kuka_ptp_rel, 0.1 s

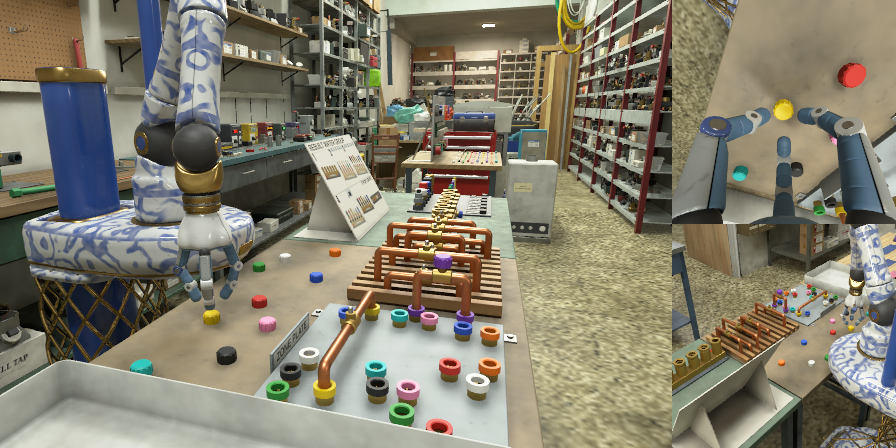R joints 15 25 -31 136 33 25 -74, 293 -211 24, 1 0 -100, 100 1 1, 37, tips 0 -27 147, 23 13 146, -23 13 147. Torso joints 591. Base. Camera 734 -857 338, -30 92 -24, 95 31 -1

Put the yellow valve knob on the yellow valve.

PTP_REL {A1 1.05, A2 0.76, A3 1.17, A4 0.01, A5 0.95, A6 -0.85, A7 -0.88}
GRIP(37.1)
